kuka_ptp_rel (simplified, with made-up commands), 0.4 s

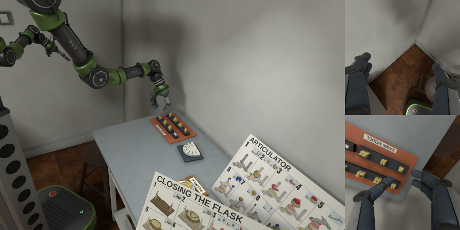R joints 16 21 67 -39 -79 -100, 575 -431 101, 0 0 -100, 2 100 0, 38, tips 0 -28 145, 12 27 146, -12 27 146. L joints 30 10 90 45 -82 58, 611 416 182, 57 20 -80, 21 -97 -9, 126, tips 0 75 145, 12 -74 147, -12 -74 147. Torso joints 829. Base. Camera -471 -998 849, 75 35 -56, 47 -88 9

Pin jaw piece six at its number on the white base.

R: PTP_REL {A1 -0.08, A2 0.11, A3 -0.17, A4 0.19, A5 0.00, A6 -0.12}
L: PTP_REL {A1 0.01, A2 0.05, A3 -0.10, A4 0.01, A5 0.02, A6 -0.03}
